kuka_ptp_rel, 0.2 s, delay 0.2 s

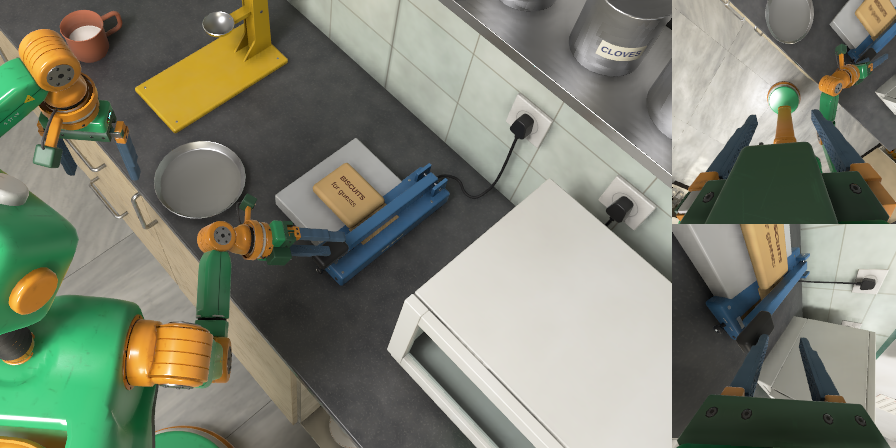R joints 9 1 -4 96 121 86 -19, 388 -365 134, 25 -85 -46, 13 -45 89, 46. L joints 144 -16 -118 36 -27 110 -130, 329 -31 440, 0 0 -100, 0 -100 0, 80. Torso joints 924. Camera -175 -359 1281, 47 -1 -88, 6 -100 4

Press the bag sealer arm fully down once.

R: PTP_REL {A1 0.12, A2 -0.01, A3 0.00, A4 -0.22, A5 -0.02, A6 -0.05, A7 0.09}
R: GRIP(45.9)
